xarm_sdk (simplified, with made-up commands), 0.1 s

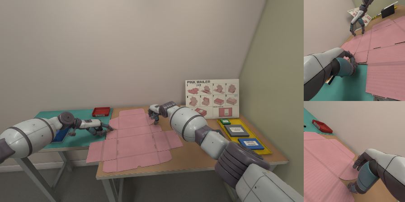R 976 132 30, 20 12 -97, 81 54 23, 57, tips 21 20 153, 30 98 155, 6 98 155. L 782 466 -5, 10 -15 -98, -78 60 -17, 0, tips 45 -96 117, 37 -140 148, 7 -50 80. Base. Head 9 32. Camera 193 15 685, 83 14 -53, 16 -99 0
right.set_servo_cartesian([975.9, 131.8, 29.5, 166.5, 0.6, 123.5])
right.set_gripper_position(410)
right.move_thumb(21.4, 20.3, 153.0)
right.move_index(29.7, 97.8, 154.8)
right.move_middle(5.9, 98.2, 154.5)
left.set_servo_cartesian([782.4, 465.5, -5.0, -170.2, -3.4, -128.3])
left.set_gripper_position(0)
left.move_thumb(44.6, -95.8, 117.4)
left.move_index(37.5, -140.5, 148.0)
left.move_middle(7.2, -49.8, 79.7)
base.move(0.0, 0.0, 0.0)
head.move(9.3, 32.3)

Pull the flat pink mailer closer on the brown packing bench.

right.set_servo_cartesian([949.7, 119.9, 26.5, 166.5, 0.3, 123.5])
right.set_gripper_position(456)
right.move_thumb(22.4, 12.9, 153.4)
right.move_index(29.7, 98.4, 154.9)
left.set_servo_cartesian([764.9, 458.1, -8.0, -171.9, -6.8, -132.4])
left.move_thumb(44.4, -95.7, 117.4)
left.move_index(41.2, -133.0, 151.0)
left.move_middle(7.2, -49.8, 79.6)
base.move(0.0, -0.1, 0.0)
